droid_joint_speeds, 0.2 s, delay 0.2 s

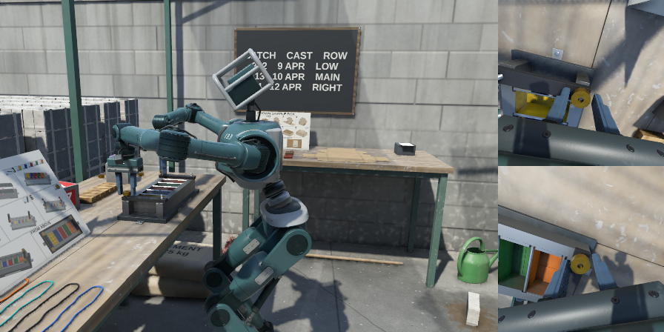R joints 117 48 -106 118 -73 86 52, 384 -179 99, 0 -1 -100, 27 -96 1, 37. L joints 105 34 -98 92 -77 90 -49, 486 142 97, 0 0 -100, 96 -29 0, 37. Torso joints 256. Base. Camera 256 1485 475, -15 -97 -21, -99 15 2

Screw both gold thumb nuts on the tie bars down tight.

[-0.16, 0.03, 0.18, -0.01, -0.04, 0.10, -2.13, 0.66, 0.14, -0.02, -0.19, 0.01, 0.11, -0.12, 2.11, 0.66, -0.001, 0.000, 0.000, 0.00]
